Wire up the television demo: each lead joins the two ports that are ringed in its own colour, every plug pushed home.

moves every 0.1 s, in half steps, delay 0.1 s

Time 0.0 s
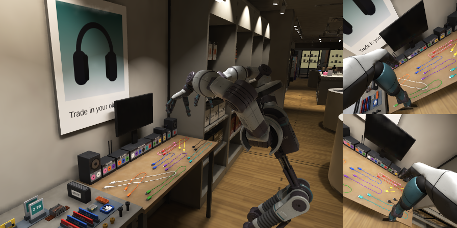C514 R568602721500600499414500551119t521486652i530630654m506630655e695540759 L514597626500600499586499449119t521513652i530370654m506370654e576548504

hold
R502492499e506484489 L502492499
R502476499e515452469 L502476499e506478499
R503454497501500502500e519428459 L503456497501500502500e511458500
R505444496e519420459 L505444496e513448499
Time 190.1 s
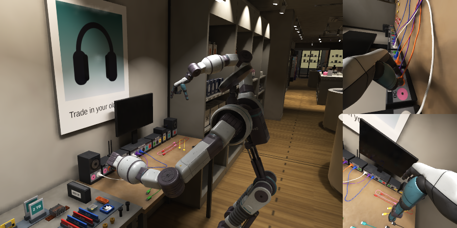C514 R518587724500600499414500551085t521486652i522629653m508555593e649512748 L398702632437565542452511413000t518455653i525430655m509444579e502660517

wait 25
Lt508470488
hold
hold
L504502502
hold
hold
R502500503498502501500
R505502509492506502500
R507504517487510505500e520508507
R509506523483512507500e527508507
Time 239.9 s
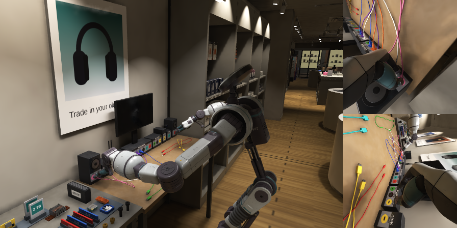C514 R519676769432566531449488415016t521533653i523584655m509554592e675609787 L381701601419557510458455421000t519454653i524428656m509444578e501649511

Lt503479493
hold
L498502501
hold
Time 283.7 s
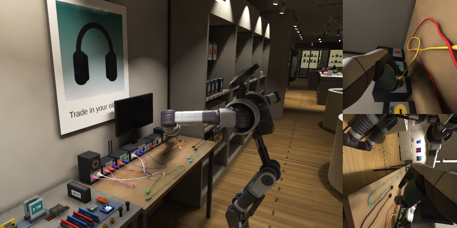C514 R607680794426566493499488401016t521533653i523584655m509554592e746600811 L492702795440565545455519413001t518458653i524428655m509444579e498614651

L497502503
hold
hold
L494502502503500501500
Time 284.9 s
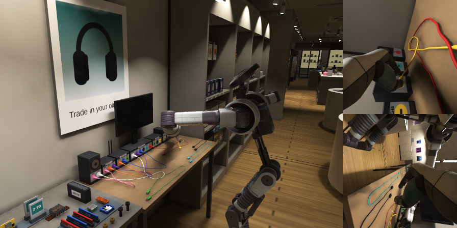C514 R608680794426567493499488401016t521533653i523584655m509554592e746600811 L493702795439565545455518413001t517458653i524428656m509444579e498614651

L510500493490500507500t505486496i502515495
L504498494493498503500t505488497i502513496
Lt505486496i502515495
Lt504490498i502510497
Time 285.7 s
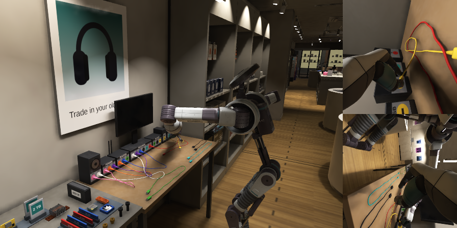C514 R607680794426567493499488401016t521533653i523584655m509554592e746600811 L494702793436565540455511411003t519459653i525427656m509444579e498606655

L490496502503500497500
L495500504
L499500503502500499500
L497500497
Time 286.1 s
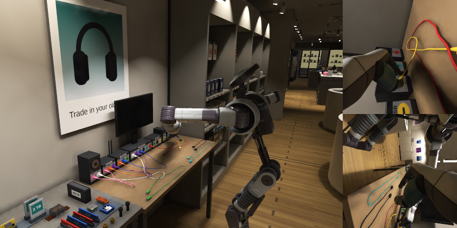C514 R607680794426567493499488401016t521533653i523584655m509554592e746600811 L493701794437565542455513412003t519459653i524427656m509444579e498608654

hold
L498500501
L501502506
L500500504
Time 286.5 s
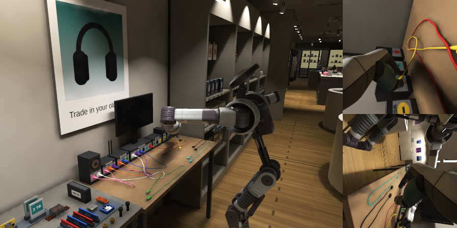C514 R608680794426567493499488401016t521533653i523584655m509554592e746600811 L492701794437565542455513412003t519459653i524427656m509444579e498609653

L497500499
L494500496
L498500501
L501500506
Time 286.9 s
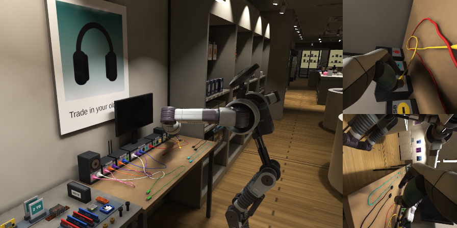C514 R608680794426566493499488401016t521533653i523584655m509554592e746600811 L492702794437565542455513412003t519459653i524427656m509444579e498609653

L500500504
L496500500e501492502
L494498496
L496500502t501489497
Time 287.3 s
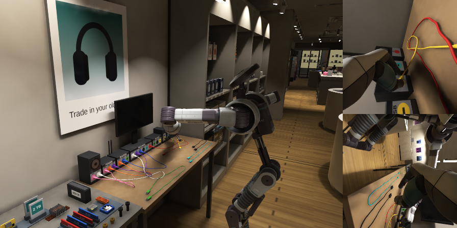C514 R608680794426566493499488401016t521533653i523584655m509554592e746600811 L492701795437565542455513412003t519459653i524427656m509444579e498608654

L501504506t502487496i502513496
L498500505t502485495i502515495
L493500499t502483495i502517494
L492500497t502481494i503519493
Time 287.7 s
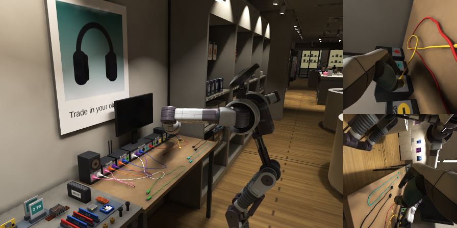C514 R608680794426566493499488401016t521533653i523584655m509554592e746600811 L492701795437565542455513412002t519459653i524427656m509444579e498608654

L494502502t503479493i504521492
L497500508
L498502510495500504500
L494502507490500507500
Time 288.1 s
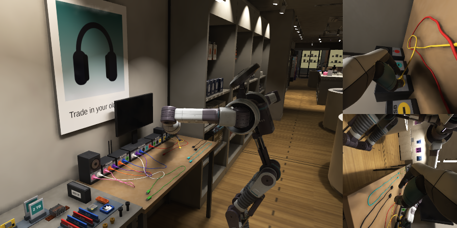C514 R608680794426566493499488401016t521533653i523584655m509554592e746600811 L491701795437565542455513412002t518458653i525428655m509444579e498607655

L493500505490500507500
L500502504506500498500
hold
hold
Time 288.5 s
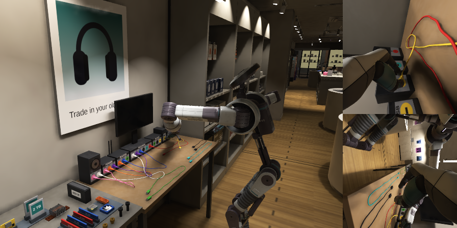C514 R608680794426566493499488401016t521533653i523584655m509554592e746600811 L492701796435565540455510411002t519459653i525428655m509444579e499605657

hold
hold
hold
L497500503
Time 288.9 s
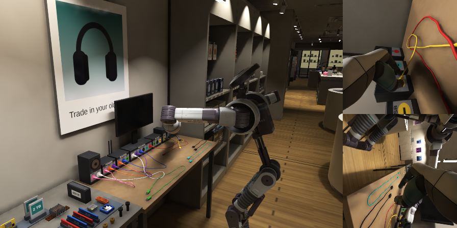C514 R608680794426566493499488401016t521533653i523584655m509554592e746600811 L492701795436565541455512412002t519458653i525428655m509444579e498607655

L497500503502502499500
hold
L500502504
L500500504
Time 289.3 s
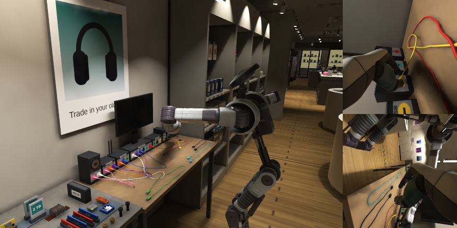C514 R608680794426567493499488401016t521533653i523584655m509554592e746600811 L491701795436565542455513412002t519458653i525428655m509444579e498608655

hold
hold
hold
L501502506
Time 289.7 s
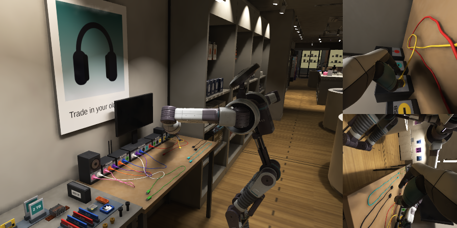C514 R608680794426566493499488401016t521533653i523584655m509554592e746600811 L492701795436565542455513412002t519458653i525428655m509444579e498608655

L503502507
L503500507
hold
hold
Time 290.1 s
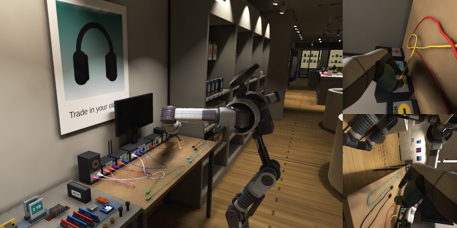C514 R608680794426566493499488401016t521533653i523584655m509554592e746600811 L492701796436565542455513412002t519459653i525428655m509444579e498608655

hold
L498502505501502497500t505471489i504527488
L493506505t505469488i504529487
L492506506500502500500
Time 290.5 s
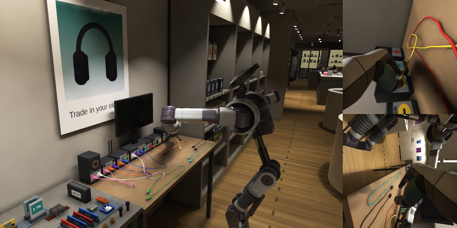C514 R608680794426566493499488401016t521533653i523584655m509554592e746600811 L492701796437565542455513412002t519458653i524428655m509444579e498608655

L491504508493502505500
L490504511
L488504512508500494500
L483506512517500488500
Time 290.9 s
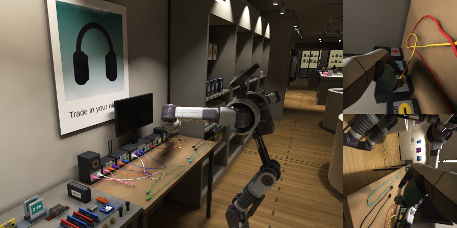C514 R608680794426566493499488401016t521533653i523584655m509554592e746600811 L491701796436565541454511412002t520458653i526428655m509444579e499606657

L480506509507502495500t504470489i504531486
L481502512495502504500
L485500515
L490502513
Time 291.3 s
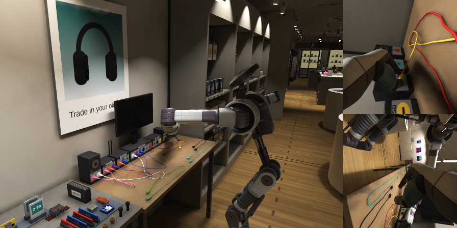C514 R607680794426567493499488401016t521533653i523584655m509554592e746600811 L489702797438565543455514412002t520459653i525429655m509444579e498611654

L493500505
L496500502i505528487
L499502503
hold
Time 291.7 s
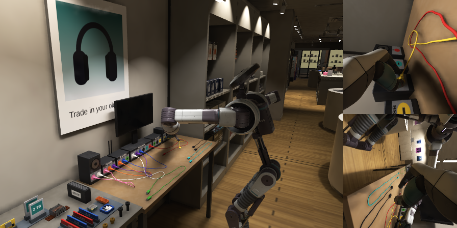C514 R608680794426566493499488401016t521533653i523584655m509554592e746600811 L489702797438565543455514412002t520460653i524429655m509444579e498611655

hold
hold
hold
hold
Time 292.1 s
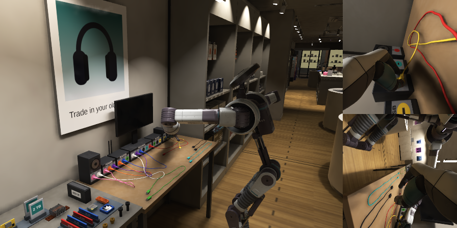C514 R608680794426566493499488401016t521533653i523584655m509554592e746600811 L489702797437565543455514412003t520460653i524430655m509444579e498611655

L499500503
hold
hold
hold
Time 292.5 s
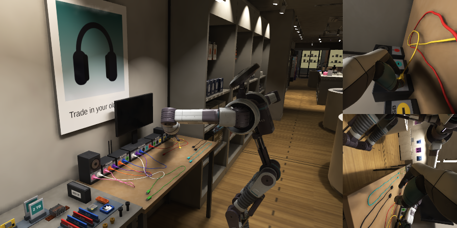C514 R608680794426566493499488401016t521533653i523584655m509554592e746600811 L489702797437565543455514412003t520460653i524430655m509444579e498611655

hold
hold
L501500506
L501500508
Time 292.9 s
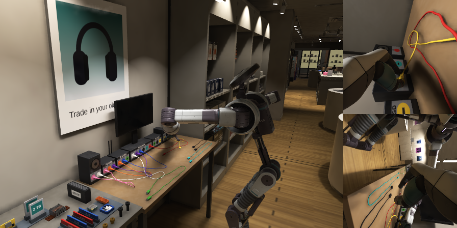C514 R608680794426566493499488401016t521533653i523584655m509554592e746600811 L489702797437565543455514412003t519460653i524430655m509444579e498611655

hold
hold
hold
L502498504t504467488
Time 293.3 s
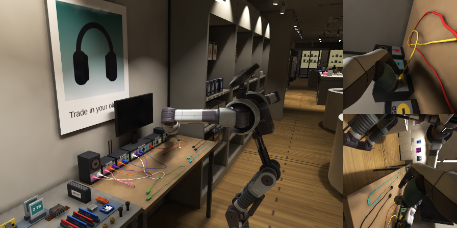C514 R608680794426566493499488401016t521533653i523584655m509554592e746600811 L489702797437565543455514412003t519460653i524430655m509444579e499611655

hold
hold
hold
hold
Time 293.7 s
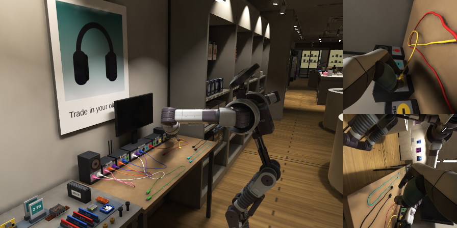C514 R608680794426566493499488401016t521533653i523584655m509554592e746600811 L490702797437565542455514412003t519461653i524430654m509444579e498611655

hold
L502500504t504471490i504523491e501492506
L503500503t502488497i502510497e501492506
Lt501500500i500499500e501498502
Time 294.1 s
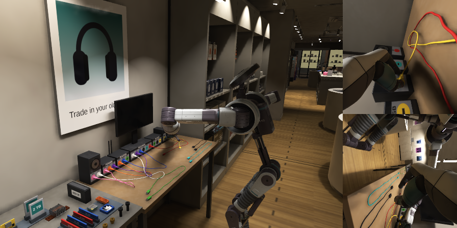C514 R608680794426567493499488401016t521533653i523584655m509554592e746600811 L490702797437565543455514412003t518461653i524430655m509444579e498610655

L502498504498502501500t500501500
L503502497494504502500
L503504492492506501500t500500499i500500499
L503504492t500501500i500498500
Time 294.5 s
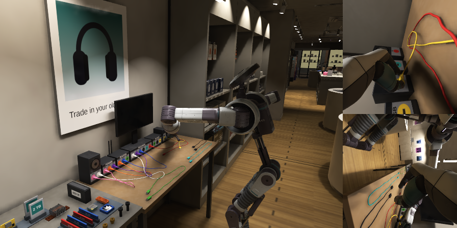C514 R608680794426566493499488401016t521533653i523584655m509554592e746600811 L490703797437566542453511412006t518463654i524428655m509444579e499608656

Lt501505500i499493500m500500502
Lt502505500i498489500m500501506
Lt502502500i498492500m500501505
Lt502499499i499496500m500501509
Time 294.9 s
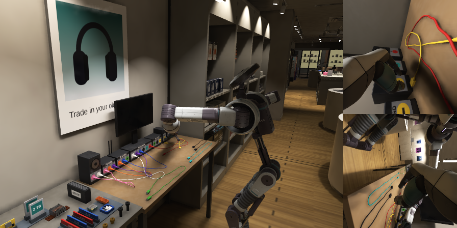C514 R608680794426567493499488401016t521533653i523584655m509554592e746600811 L490703796438566542452510413015t520468654i523419655m509445583e499606657

Lm500500505
Lt501498500m500499505
Lm500500503
Lm500500503
Lm500500503
